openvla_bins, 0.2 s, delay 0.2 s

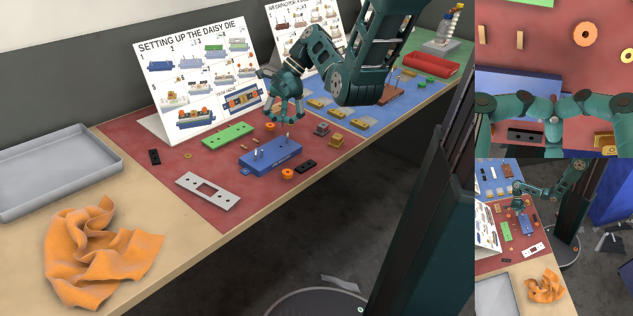R 131 -107 1126, -3 80 60, 93 -20 30, 3, tips 0 -10 135, 9 5 136, -9 5 136. Base. Camera 656, 3 -80 -59

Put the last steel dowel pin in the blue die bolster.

127 139 129 129 121 124 0 128 128 128 128 128 128 128 128 128 128 128 128
